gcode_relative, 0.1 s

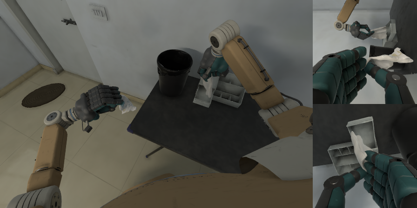R 502 -496 1006, 23 -35 -91, 85 53 1, 0, tips 0 -9 179, 43 8 184, 14 8 184, -14 8 184, -43 8 184. L 524 9 991, 6 -99 12, -2 -12 -99, 0, tips 0 11 179, 43 -7 184, 14 -7 184, -14 -6 183, -43 -6 183. Camera 89 -28 1488, 55 -20 -81, -35 -94 0

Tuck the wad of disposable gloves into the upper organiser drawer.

T1 G91 G1 X-0.2 Y0.3 Z-4.5
